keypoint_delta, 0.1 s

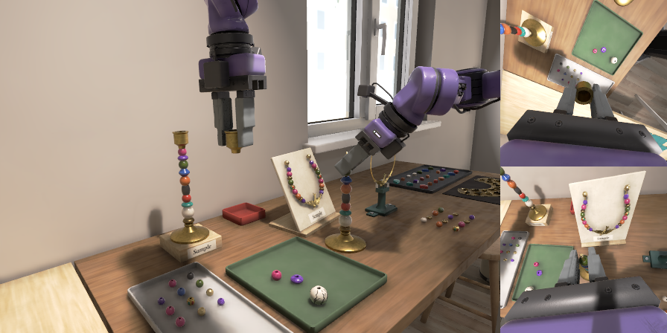R 195 155 661, -56 71 43, 61 0 79, 20. L -26 64 506, 0 100 0, 82 0 -58, 30. Base. Camera 332, -1 22 98, 100 5 0

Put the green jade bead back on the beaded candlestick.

R500500500489500487510500514 L500500500476500517524500483 B500500500
